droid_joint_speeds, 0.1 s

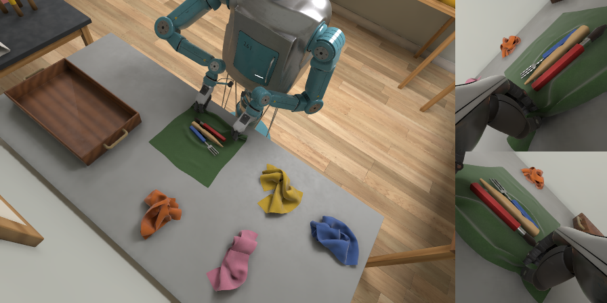R joints 55 36 -100 128 4 -90 98, 346 -103 813, 2 1 -100, 100 0 2, 1, tips 16 41 122, 21 56 124, 4 59 124. L joints -2 14 -36 128 -17 -82 37, 354 111 813, 2 0 -100, -100 0 -2, 2, tips 16 -41 122, 21 -56 124, 4 -60 124. Torso joints 325. Base. Camera 949 357 1792, -44 -20 -87, -60 79 12

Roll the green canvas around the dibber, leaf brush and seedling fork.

[0.00, 0.00, 0.00, 0.00, 0.00, 0.00, 0.00, 1.00, 0.000, 0.000, 0.000, 0.000, -0.016, 0.007, 0.000, 0.000, 0.000, 0.00, 0.00, 0.00, 0.00, 0.00, 0.00, 0.00, 1.00, 0.001, -0.013, -0.008, 0.000, 0.000, 0.000, 0.000, 0.000, 0.000, 0.000, 0.000, 0.000, 0.00]
